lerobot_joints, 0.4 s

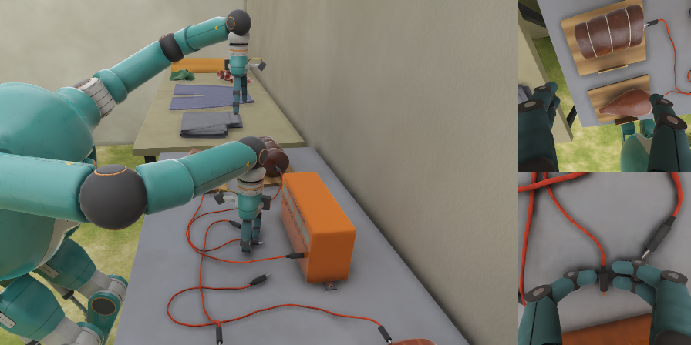R joints 115 46 -80 79 94 -86 -27, 587 -84 0, 0 -1 -100, 9 100 -1, 20, tips 0 -19 129, 12 18 131, -12 18 131. L joints 139 84 -85 89 -68 106 -53, 516 324 229, 0 0 -100, 0 -100 0, 126, tips 0 75 145, 12 -74 147, -12 -74 147. Torso joints 359. Base. Camera 635 -741 517, -4 89 -45, 100 6 3
{"right_j1.pos": 115.2, "right_j2.pos": 45.9, "right_j3.pos": -79.8, "right_j4.pos": 79.0, "right_j5.pos": 93.8, "right_j6.pos": -85.8, "right_j7.pos": -26.7, "right_grip.pos": 15, "right_thumb_x.pos": 0.0, "right_thumb_y.pos": -18.7, "right_thumb_z.pos": 129.4, "right_index_x.pos": 11.5, "right_index_y.pos": 17.8, "right_index_z.pos": 130.7, "right_middle_x.pos": -11.5, "right_middle_y.pos": 18.0, "right_middle_z.pos": 130.6, "left_j1.pos": 138.6, "left_j2.pos": 84.3, "left_j3.pos": -85.0, "left_j4.pos": 88.7, "left_j5.pos": -68.4, "left_j6.pos": 105.8, "left_j7.pos": -53.5, "left_grip.pos": 100, "left_thumb_x.pos": 0.0, "left_thumb_y.pos": 75.1, "left_thumb_z.pos": 145.4, "left_index_x.pos": 11.5, "left_index_y.pos": -74.0, "left_index_z.pos": 146.6, "left_middle_x.pos": -11.5, "left_middle_y.pos": -74.0, "left_middle_z.pos": 146.6, "t1.pos": 359.4, "forward.pos": 0.0, "left.pos": 0.0, "turn_left.pos": 0.0}

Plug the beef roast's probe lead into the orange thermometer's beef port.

{"right_j1.pos": 115.2, "right_j2.pos": 45.9, "right_j3.pos": -79.8, "right_j4.pos": 79.0, "right_j5.pos": 93.8, "right_j6.pos": -85.9, "right_j7.pos": -26.7, "right_grip.pos": 4, "right_thumb_x.pos": 0.0, "right_thumb_y.pos": -11.8, "right_thumb_z.pos": 129.4, "right_index_x.pos": 11.5, "right_index_y.pos": 9.6, "right_index_z.pos": 130.6, "right_middle_x.pos": -11.5, "right_middle_y.pos": 9.8, "right_middle_z.pos": 130.6, "left_j1.pos": 138.6, "left_j2.pos": 84.3, "left_j3.pos": -85.0, "left_j4.pos": 88.7, "left_j5.pos": -68.4, "left_j6.pos": 105.8, "left_j7.pos": -53.4, "left_grip.pos": 100, "left_thumb_x.pos": 0.0, "left_thumb_y.pos": 75.1, "left_thumb_z.pos": 145.4, "left_index_x.pos": 11.5, "left_index_y.pos": -74.0, "left_index_z.pos": 146.6, "left_middle_x.pos": -11.5, "left_middle_y.pos": -74.0, "left_middle_z.pos": 146.6, "t1.pos": 359.3, "forward.pos": 0.0, "left.pos": 0.0, "turn_left.pos": 0.0}
